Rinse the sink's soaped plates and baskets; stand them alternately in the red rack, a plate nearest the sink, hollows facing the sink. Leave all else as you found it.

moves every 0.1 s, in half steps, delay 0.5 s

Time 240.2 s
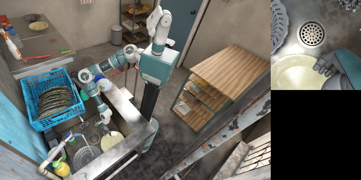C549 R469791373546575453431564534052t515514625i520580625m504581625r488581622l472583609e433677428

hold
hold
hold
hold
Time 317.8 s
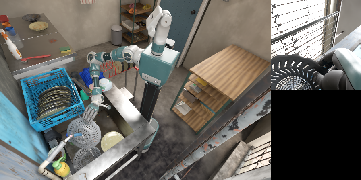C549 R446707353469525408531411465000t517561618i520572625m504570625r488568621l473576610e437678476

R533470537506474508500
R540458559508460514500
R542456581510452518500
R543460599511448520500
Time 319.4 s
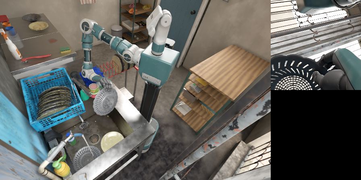C549 R468696414541544420575433501000t517561618i521572625m504570625r487567621l473577610e434619485

R498500638510460508500
R496500638510462508500
R494500636510464506500
R490500636510464506500
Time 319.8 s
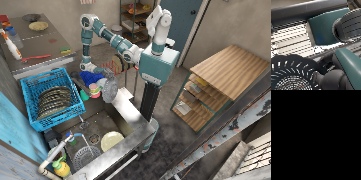C549 R470697443558553438576438519000t517561618i521572625m504570625r487567621l473577610e436609483

R488502638510462508500
R486504636510462508500
R484506636510464508500
R482508637508464508500
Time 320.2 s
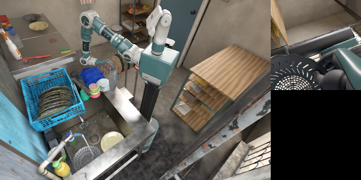C549 R470698472569559458572440535000t517561618i521572625m504570625r487567621l473577610e438604481

R480508637508462508500
R478506635508462508500
R476506633508460506500
R474506633506460506500
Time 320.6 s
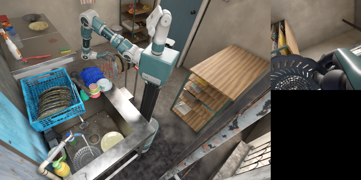C549 R467698501574565481565441548000t517561618i521572625m504570625r487567621l473577610e437603480

R473508629504460504500
R475506619504462504500
R480504591504470502500
R488502558504480502500
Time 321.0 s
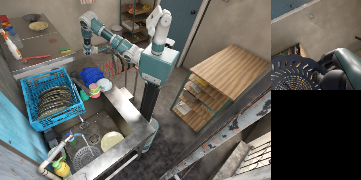C549 R462700530572569502554441560000t517561618i521572625m504570625r487567621l473577610e436607480

R495500528502488502500
hold
hold
hold
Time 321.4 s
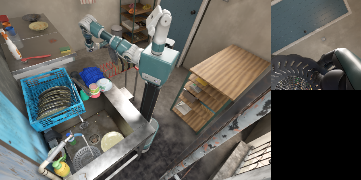C549 R458701553568570521540441570000t517561618i521572625m504570625r487567621l473577610e434613481

hold
hold
R500500498
hold
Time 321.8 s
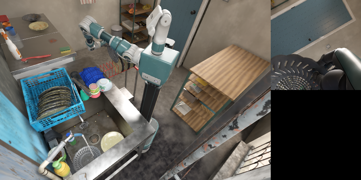C549 R456701562565570528533440573000t517561618i521572625m504570625r487567621l473577610e433615482

R500500496
Rt500515491i499485496m500492497r500499501
hold
Rr500500501
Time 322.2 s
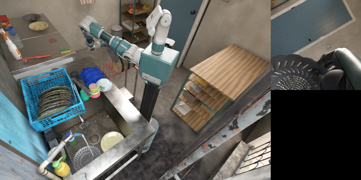C549 R456702562565570528533440573000t517561618i521572625m504570625r487567621l473577610e433615482

R502502500r500503500
R502510500498500498500t500514491m501493497r500502499
R504524500
R504538502496502498500r500496499
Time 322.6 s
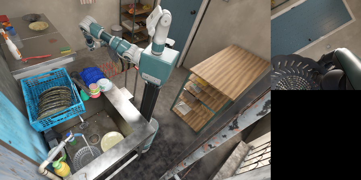C549 R455702561565570528533440573000t517561618i521572625m504570625r487567622l473577610e433616482

R504548502496502498500
R502552500496502500500
R502556496498500504500m500492497r501500500
R502558494500500506500r500501500
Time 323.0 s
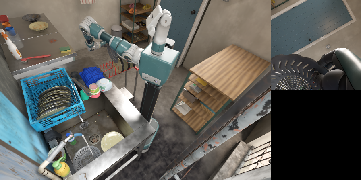C549 R455703562566570527533441574000t517562618i520572625m505571625r487569621l473577610e433616482

R502560492500498508500
R502558494500498508500r500499500
R504556494502500508500r500497499
R504554494502500508500
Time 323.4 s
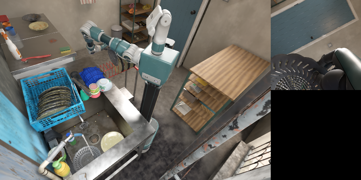C549 R456713562567570525533442575000t517562618i520573625m505571624r487567621l473577610e433624485

R504548494502500508500r500499500
R504540496502500506500
R506534496502500504500
R504528496502500504500r500501500
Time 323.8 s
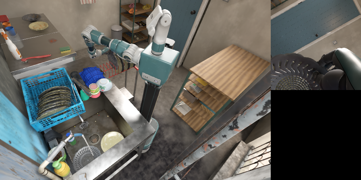C549 R456726561563574525536444575000t517562618i520573625m505571624r488568621l473577610e433633487

R504520496
R502512498
R502506498i500485496r500497499
hold
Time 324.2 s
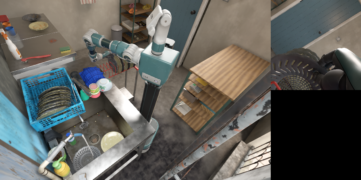C549 R456736561559576526538445574000t517562618i520573625m505571624r487567621l473577610e433641489

hold
Rt500512493i500488497m500494498r500499500
Rt500504497i500495499m500498499r501500500
Rt500499500i500501500m500501500r500501500
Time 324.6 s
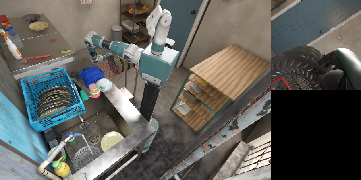C549 R457740561558577527539445573000t517562618i520573625m505571624r487568621l473577610e434645490

Rt500498500m500501500r500501500l500502500
Rt500498501i500501500m500501500r500502500l500503500
Rt500497501i500502500m500502500r500503500l500503500
Rt499491502i500505500m500505500r500505500l500505500
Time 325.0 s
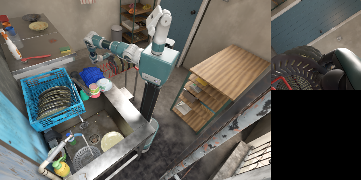C549 R456740561558577527539445573000t517562618i520573625m504571625r487567621l473577610e434645490

Rt498471504i500510500m500511500r500511500l500511499
Rt498464505i500514500m500515500r500515500l500515497
Rt499466504i501510500m500511500r500511500l500510498
Rt499479502i501504500m500505500r500505500l500504499
